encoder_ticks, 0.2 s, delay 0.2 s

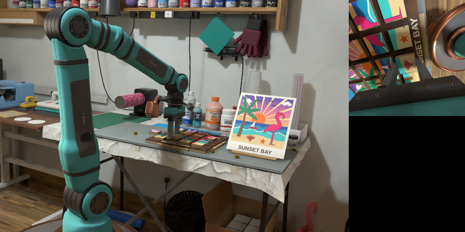R joints -10 -12 127 0 64 -104, 492 78 65, 0 0 -100, -91 -41 0, 47. Camera -438 -1140 440, 60 78 -19, 80 -60 5
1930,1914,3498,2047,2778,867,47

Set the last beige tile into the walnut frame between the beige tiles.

1930,1915,3503,2044,2772,861,38
